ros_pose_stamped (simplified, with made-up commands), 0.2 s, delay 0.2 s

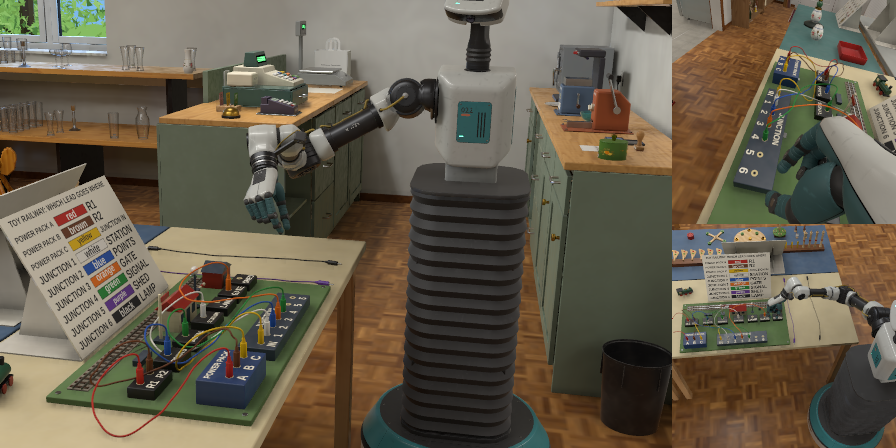R 523 -406 939, 7 42 -91, 99 -15 1, 11, tips 15 29 125, 15 65 126, 6 44 74, -10 40 66, -21 39 60. Base. Camera 2194 19 1416, -95 -17 -26, -18 98 2
pose: {position: {x: 0.5230, y: -0.4060, z: 0.9388}, orientation: {x: -0.739, y: -0.638, z: -0.167, w: 0.138}}
gripper: {position: 0.0106}
thumb: {thumb_x: 0.0150, thumb_y: 0.0288, thumb_z: 0.1248}
index: {index_x: 0.0153, index_y: 0.0651, index_z: 0.1255}
middle: {middle_x: 0.0063, middle_y: 0.0437, middle_z: 0.0742}
ring: {ring_x: -0.0096, ring_y: 0.0402, ring_z: 0.0658}
little: {little_x: -0.0215, little_y: 0.0392, little_z: 0.0595}
base: {forward: 0.0000, left: 0.0000, turn_left: 0.000}

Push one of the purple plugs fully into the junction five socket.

pose: {position: {x: 0.5219, y: -0.4063, z: 0.9392}, orientation: {x: -0.739, y: -0.638, z: -0.167, w: 0.138}}
gripper: {position: 0.0109}
thumb: {thumb_x: 0.0148, thumb_y: 0.0287, thumb_z: 0.1250}
index: {index_x: 0.0148, index_y: 0.0657, index_z: 0.1257}
middle: {middle_x: 0.0063, middle_y: 0.0437, middle_z: 0.0736}
ring: {ring_x: -0.0097, ring_y: 0.0403, ring_z: 0.0654}
little: {little_x: -0.0212, little_y: 0.0393, little_z: 0.0592}
base: {forward: -0.1018, left: 0.0007, turn_left: 0.000}
